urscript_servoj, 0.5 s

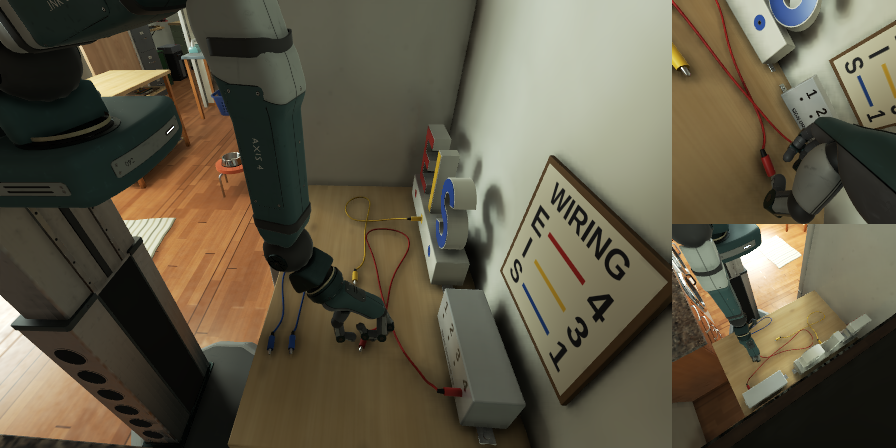R joints 17 66 114 -41 -25, 524 -141 20, 3 -27 -96, 100 4 2, 12, tips 18 28 106, 18 66 108, 7 43 74. Torso joints 869. Base. Camera 503 -454 541, -5 78 -62, 100 5 -3
servoj([0.2942, 1.1508, 1.9963, -0.7182, -0.4280])
rq_move(224)
set_thumb([0.018, 0.028, 0.106])
set_index([0.018, 0.066, 0.108])
set_middle([0.007, 0.043, 0.074])
set_torso([0.869])
set_base([0.000, 0.000, 0.0000])

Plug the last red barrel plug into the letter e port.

servoj([0.2971, 1.1601, 1.9651, -0.6400, -0.1150])
set_thumb([0.017, 0.028, 0.107])
set_index([0.017, 0.066, 0.108])
set_middle([0.007, 0.043, 0.075])
